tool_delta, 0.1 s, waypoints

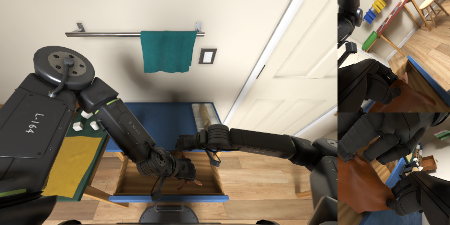R 65 491 241, 0 95 33, -100 0 0, 0, tips 15 35 103, 19 47 105, 8 47 105, -8 36 47, -18 35 43. L 65 491 124, 8 99 9, -100 8 -1, 0, tips 13 -34 103, 20 -46 105, 4 -46 104, -8 -36 47, -18 -35 43. Base. Head 0 46. Camera 1384, 0 72 69, 100 0 0

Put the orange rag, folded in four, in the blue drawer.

R503468508500500500500t500521490i498488495m497489494r499498501l500500500 L501469512516500499500t503479490i497512495m501509496r500501500l500501501 B500500500 E500502
